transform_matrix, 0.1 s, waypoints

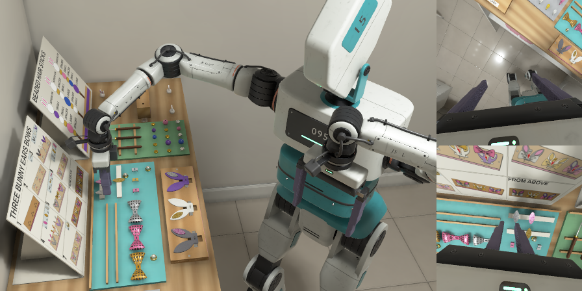R 432 -546 61, 0 1 -100, -69 -72 -1, 30. L 347 136 358, 0 0 -100, 0 -100 0, 128. Base. Camera 1140 437 1235, -60 -47 -65, -64 77 4
right matrix: 0.724 -0.690 -0.004 0.432 -0.690 -0.724 0.012 -0.546 -0.011 -0.006 -1.000 0.061; gripper: 0.030
left matrix: 1.000 -0.001 0.000 0.347 -0.001 -1.000 -0.001 0.136 0.000 0.001 -1.000 0.358; gripper: 0.128
base: 0.000 0.000 0.000

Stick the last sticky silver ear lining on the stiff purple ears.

right matrix: 0.753 -0.658 0.004 0.436 -0.658 -0.753 0.002 -0.570 0.001 -0.004 -1.000 0.056
left matrix: 1.000 -0.001 0.000 0.347 -0.001 -1.000 0.000 0.136 0.000 0.000 -1.000 0.358
